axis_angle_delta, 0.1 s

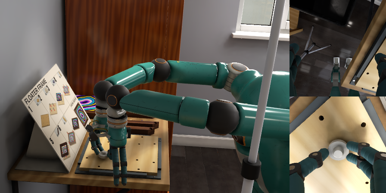R 645 -101 45, -1 2 -100, 63 -77 -2, 30, tips 0 -24 145, 12 23 147, -12 22 146. L 640 100 102, 1 1 -100, 0 -100 -1, 126, tips 0 75 145, 12 -74 147, -12 -74 147. Base. Camera 837 1089 736, -25 -90 -36, -97 25 5

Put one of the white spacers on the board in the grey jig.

right position: 0.0 0.0 -0.4; rotation: 0.24 -0.87 0.42 0.1; gripper: 1.4; thumb: 0.0 1.2 -0.3; index: 0.0 -0.9 -0.2; middle: 0.0 -0.8 -0.2
left position: 0.0 0.0 0.0
